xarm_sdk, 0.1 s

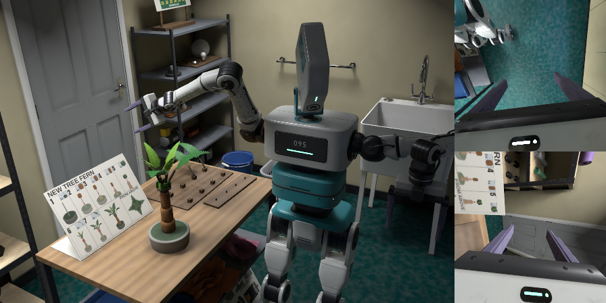R 209 -746 431, -3 -89 -46, -12 -45 88, 90. L 309 429 288, 0 0 -100, 0 100 0, 128. Base. Camera 1530 530 1069, -78 -47 -41, -50 86 -4
right.set_servo_cartesian([209.2, -745.7, 431.0, 117.6, -5.3, -4.9])
right.set_gripper_position(596)
left.set_servo_cartesian([308.6, 429.0, 287.7, -179.9, 0.1, -179.9])
left.set_gripper_position(850)
base.move(0.0, 0.0, 0.0)

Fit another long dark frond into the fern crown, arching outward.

right.set_servo_cartesian([184.5, -779.2, 407.4, 114.9, 7.7, 7.1])
left.set_servo_cartesian([308.3, 429.2, 287.7, -180.0, 0.0, -179.9])
